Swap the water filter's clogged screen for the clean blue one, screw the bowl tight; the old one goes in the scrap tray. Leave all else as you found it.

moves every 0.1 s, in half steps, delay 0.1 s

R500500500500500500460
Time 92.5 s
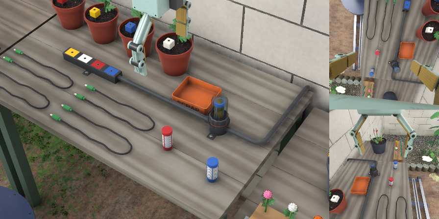C545 R491734533500600500557500582176e399576527

R507504501500512500460
R521508502500532500460
R539516504500550500460
R555522506500560500460
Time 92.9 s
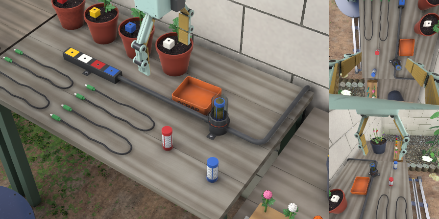C545 R494735533500600500569500572142e401577528

R569532508500566500460
R583542509499572498463
R589548508499574498500
R590552510501574497500
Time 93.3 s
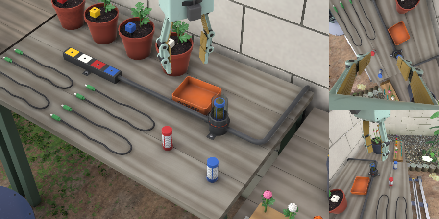C545 R509742535499600500596501530087e413586529

R585558508500572496500
R578564509499570494500
R563566509499564494500
R546564506500556496500
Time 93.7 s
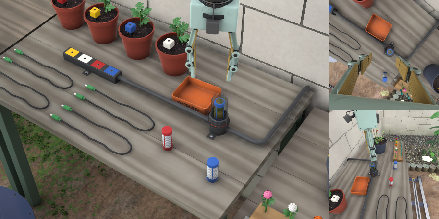C545 R526754537498600500597502478086e429602530

R528554503500548496500
R513540501500542496500
R503522501500528496500
R500508500500512496500
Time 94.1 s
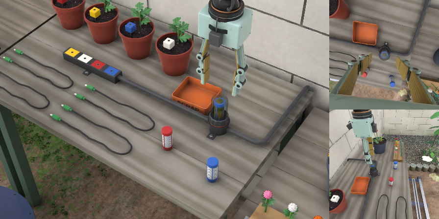C545 R532765537498600500584501446086e437611531

hold
hold
R500502500
R497516499
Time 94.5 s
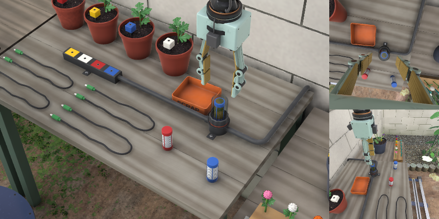C545 R532765537500600500583500444086e436611531

R497534497
R498558496
R501574497
R500584500
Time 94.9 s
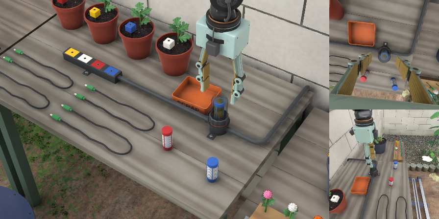C545 R531774537500600500583500444086e439614531

R500580500
R498562501
R500540500
R500518500
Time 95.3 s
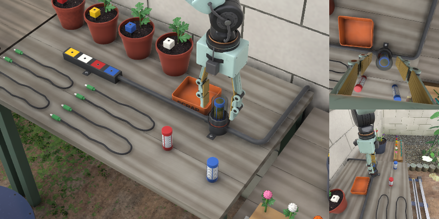C545 R531789537499600500583501444086e445623531

R500506500
hold
hold
R500500500500500500460
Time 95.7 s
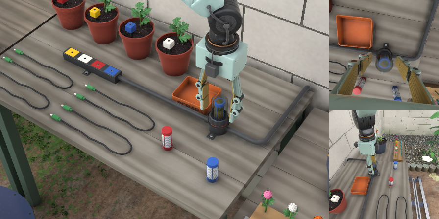C545 R531790537500600500583500444086e446624531

R500500500500500500460
R500500500500500500460
R500500500500500500460
R500498500500500500460
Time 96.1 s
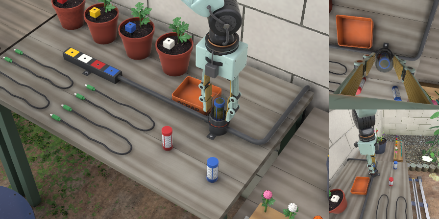C545 R531790537500600500583500444057e446624531

R498500501500500500460
R498500501500500500490
R498500501500500500490
R498500501500494500490
R498498501500466500500
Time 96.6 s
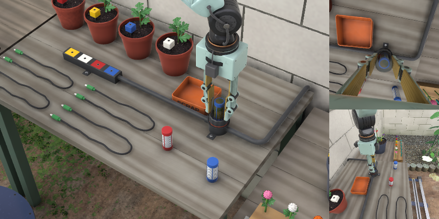C545 R531790537500600500583500444050e446624531

R498498501500434500500
R498498501500416500500
R498498501500412500500
R498498501500412500500
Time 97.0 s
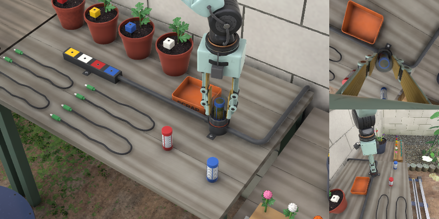C545 R531790537500600500598500479050e446624531

R498498501500414500500
R498496501500414500500
R498496501500414500500
R496496502500414500500
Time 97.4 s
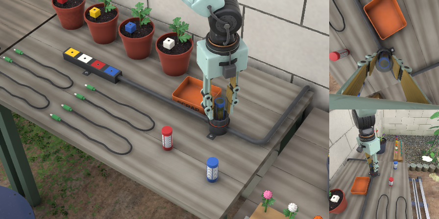C545 R531790537500600500591500541050e446624531

R496496502500414500500
R496494502500414500500
R496494500500412500500
R496494500500414500500
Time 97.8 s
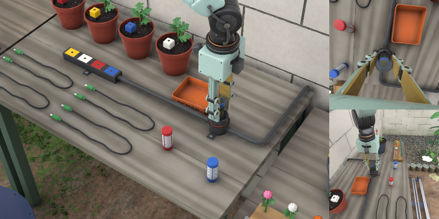C545 R532790537500600500550500587050e446624531

R496492500500414500500
R496492500500414500500
R496492500500412500500
R496492500499414503500
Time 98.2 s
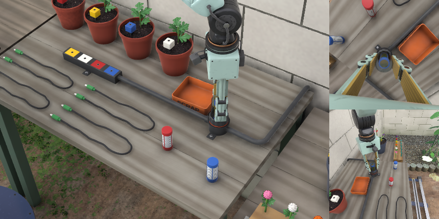C545 R532790537501600500490500599050e446624531

R496490500499414503500
R497490499498414501500
R497490499500414500500
R497490499500414500500
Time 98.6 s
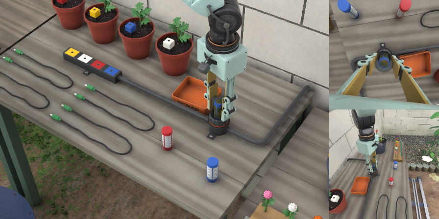C545 R532790537500600500433500575050e446624531

R497490497500412500500
R497490497498412501500
R497490499498414501500
R497490499500414500500
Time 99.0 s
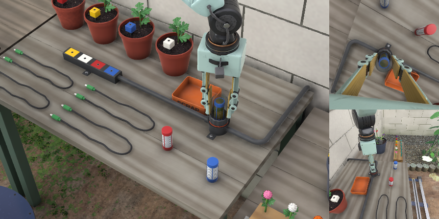C545 R531790537500600500402500521050e446624531

R497490499500414500500
R497490497500414500500
R499490498500414500500
R499490498499414498500
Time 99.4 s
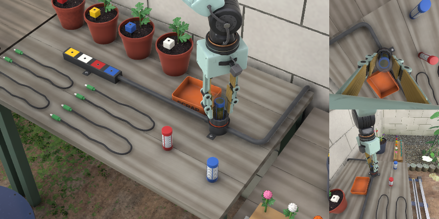C545 R531790537500600501408500460050e446624531

R499490498499414498500
R499490498500414500500
R499490498500432500500
R499490498500466500500
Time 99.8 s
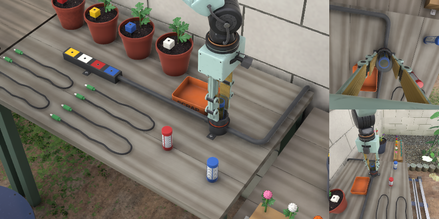C545 R531790537500600500449500414050e446624531

hold
hold
R499490498500500500515
hold
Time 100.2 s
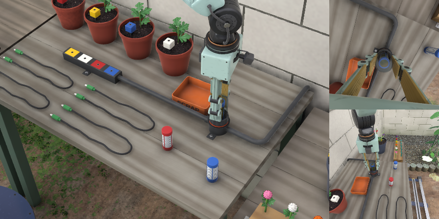C545 R531790537500600500462500407050e446624531

hold
hold
R500504500500506500500
R500502500500534500500
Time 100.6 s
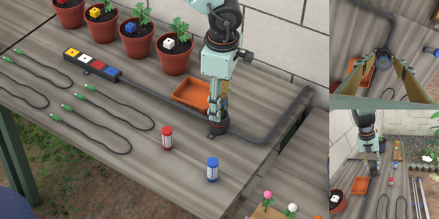C545 R531788537500600500462500407066e445623531

R500502500500566500500
R500502500500582500500
R500500500500586500500
R500500500500586500500
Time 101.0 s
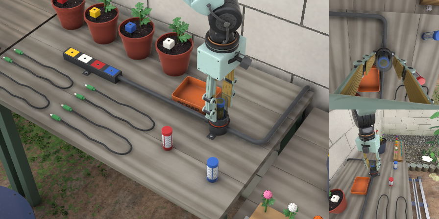C545 R531789537500600500429500429066e445623531

R500500500500586500500
R500500500500584500500
R500500500500584500500
R500500500500584500500
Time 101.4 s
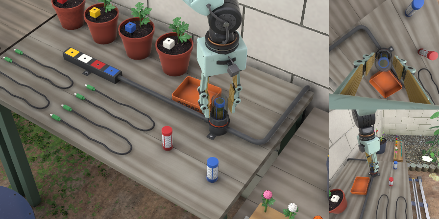C545 R531789537500600500401500485066e445623531

R500502500500584500500
R500500500500584500500
R500500500500586500500
R500500500500586500500
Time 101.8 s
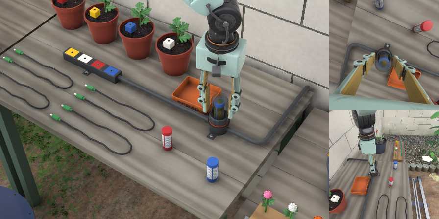C545 R531789537500600500411500545066e445623531

R501502502500584500500
R501502502501584502500
R500500500501584502500
R499500498500584500500
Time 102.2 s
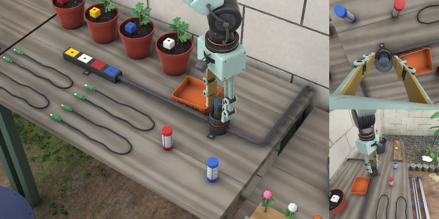C545 R531789537500600500454500589066e445624531

R498500501500584500500
R498500501500584500500
R500500500500586500500
R500500500500586500500
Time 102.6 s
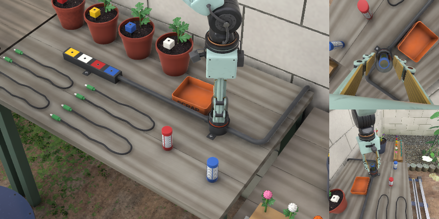C545 R531789537500600500514500599066e445624531

R500502500500584500500
R500502500500584500500
R500500500500584500500
R500500500500584500500
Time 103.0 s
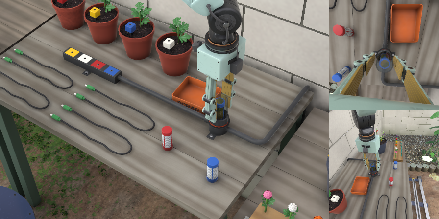C545 R531789537500600500570500572066e445624531

R500500500500586500500
R500502500500586500500
R500500500500584500500
R500500500500584500500
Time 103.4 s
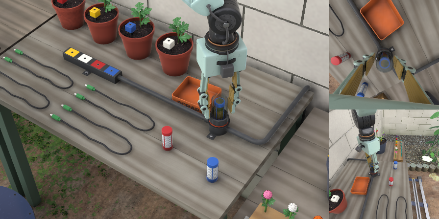C545 R531790537500600500599500517066e445624531

R500500500500584500500
R500500500500584500500
R500500500500566500500
R500500500500534500500
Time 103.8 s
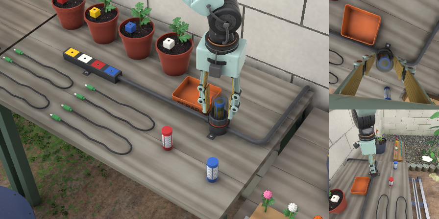C545 R531790537500600500590500457066e445624531

hold
hold
R500500500500498500460
R500500500500498500460
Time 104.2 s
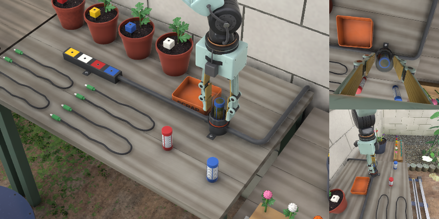C545 R531790537500600500582500443066e446624531

R500500500500500500460
R500500500500500500460
R500500500500500500460
R498500501500500500490
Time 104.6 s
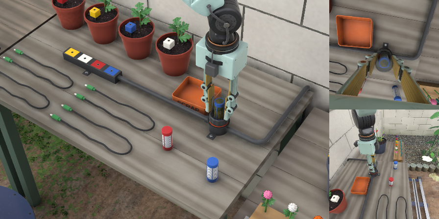C545 R531790537500600500583500444050e446624531

R498500501500494500490
R498500501500464500490
R498500501500434500500
R498500501500418500500
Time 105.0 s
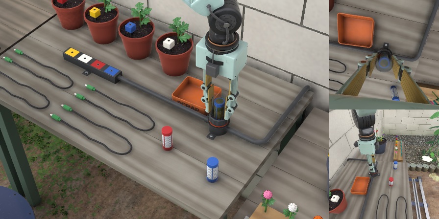C545 R531790537500600500588500452050e445624531

R498500501500414500500
R498500501500414500500
R498498501500414500500
R498498501500414500500
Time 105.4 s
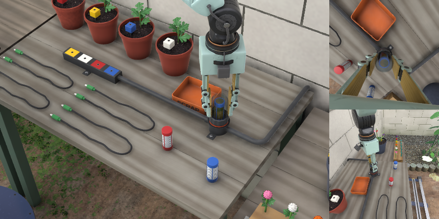C545 R531789537500600500599500511050e446624531

R496498502500412500500
R496498502500414500500
R496496502500414500500
R496496502500414500500
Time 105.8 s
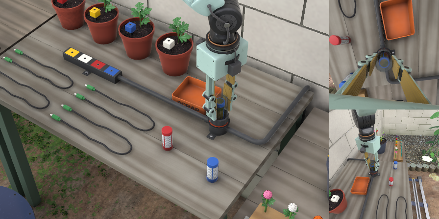C545 R532789537500600500574500567050e446624531

R496496500500414500500
R496494500500414500500
R496494500500414500500
R496494500500414500500
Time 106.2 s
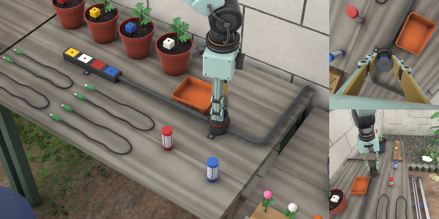C545 R532789537500600500521500598050e445624531

R496492500500414500500
R496492500500414500500
R496492500498414501500
R496492500498412501500
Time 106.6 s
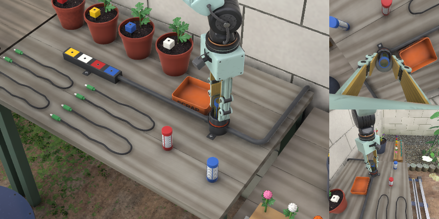C545 R532789537501600500460500592050e445624531

R495492498498412501500
R497492497498414501500
R497492497498414501500
R497492497498414501500
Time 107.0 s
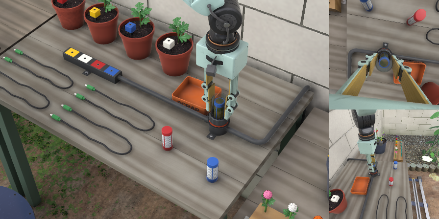C545 R532789537500600501414500551050e445624531

R497492497498414501500
R497492497498414501500
R497492497500412500500
R497492497499412498500
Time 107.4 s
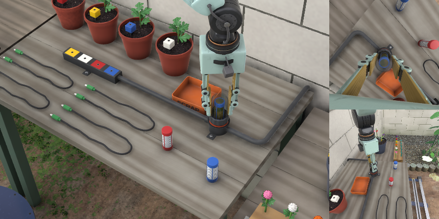C545 R531789537500600501400500491050e445624531

R498492496499414498500
R499492498499414498500
R499492498499414498500
R499492498499414498500
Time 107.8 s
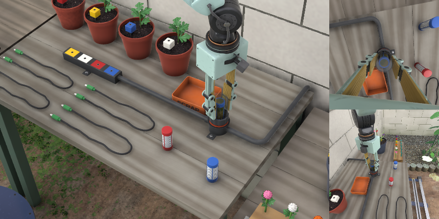C545 R531789537500600500425500434050e445624531

R499492498499432498500
R499492498500466500500
hold
hold
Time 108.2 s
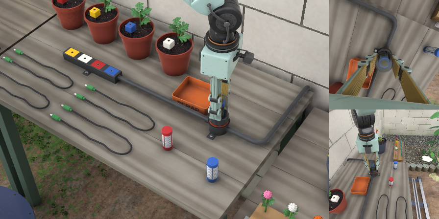C545 R531789537500600500462500408050e445624531

R499492498500500500515
hold
hold
hold
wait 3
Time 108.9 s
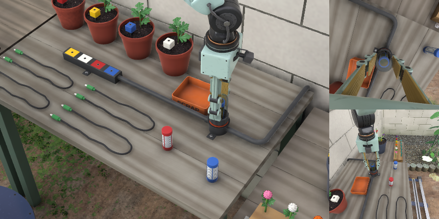C545 R531788537500600500462500407061e445623531

hold
R500502500500506500500
R500500500500534500500
R500500500500566500500
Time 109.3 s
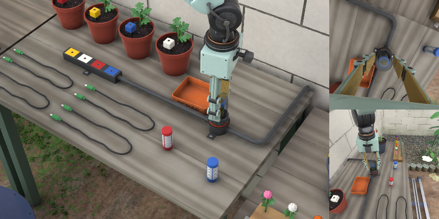C545 R531788537500600500458500409065e445623531

R500500500500582500500
R500502500500586500500
R500502500500586500500
R500500500500584500500
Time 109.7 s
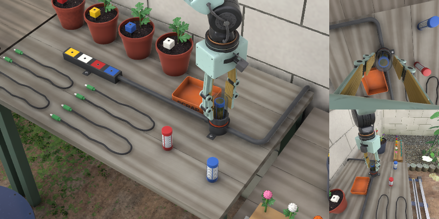C545 R531788537500600500414500448065e445623531

R500500500500584500500
R500500500500584500500
R500502500500584500500
R500500500500586500500
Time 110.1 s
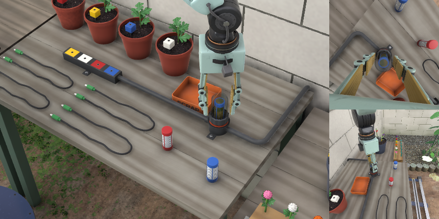C545 R531788537500600500400500507065e445623531

R500500500500586500500
R500500500500584500500
R500500500500584500500
R500500500500584500500
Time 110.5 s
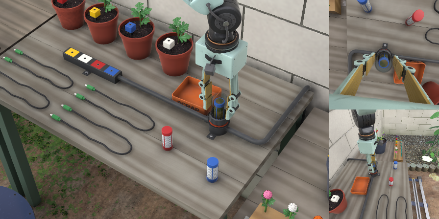C545 R531788537500600500424500565065e445623531

R500502500500584500500
R500502500500584500500
R500502500500584500500
R500500500500584500500
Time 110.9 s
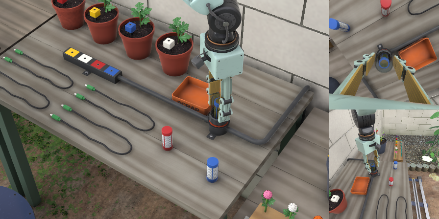C545 R531789537500600500476500597065e445623531

R500500500500584500500
R501500502500586500500
R500500500500586500500
R500500500500584500500
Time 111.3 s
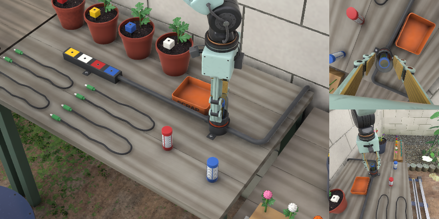C545 R531789537500600500537500593065e445623531

R500500500500584500500
R500500500502584499500
R500502500502586499500
R500500500500586500500
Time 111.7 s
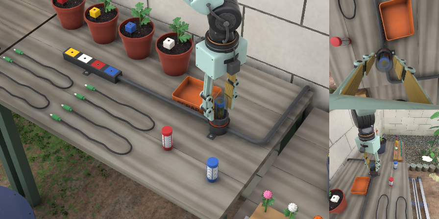C545 R531789537500600500584500554065e445623531

R500502500500584500500
R500500500500584500500
R500500500500584500500
R501500502500584500500
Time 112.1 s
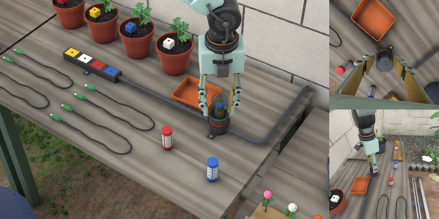C545 R531789537500600500600500494065e445623531

R500502500500584500500
R500502500500566500500
R500500500500534500500
hold
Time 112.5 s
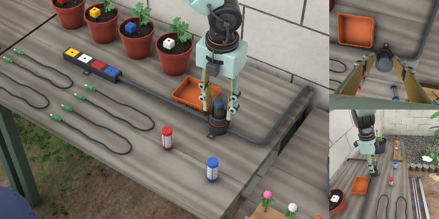C545 R531789537500600500583500445065e445624531

hold
hold
R500500500500500500460
R500500500500500500460
R500500500500500500460
